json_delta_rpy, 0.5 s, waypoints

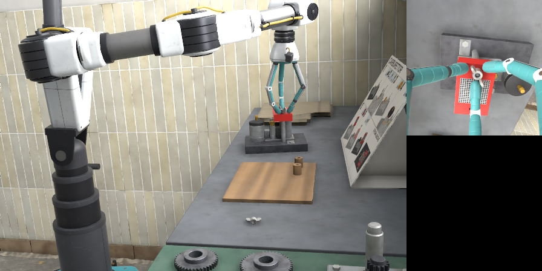R 659 86 130, -3 4 -100, -91 41 5, 22, tips 0 -15 199, 16 10 199, -14 10 200. Base. Camera 555 -1408 468, -10 96 -26, 99 8 -7

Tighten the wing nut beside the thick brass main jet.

{"arm": {"position": {"x": -3.9, "y": 3.4, "z": 1.4}, "grip": 0.21, "thumb": {"thumb_x": 0.0, "thumb_y": -9.4, "thumb_z": 0.0}, "index": {"index_x": 5.8, "index_y": 2.6, "index_z": 0.0}, "middle": {"middle_x": -7.4, "middle_y": 2.7, "middle_z": 0.0}}, "base": {"forward": -0.1, "left": 0.3, "turn_left": 0.0}}
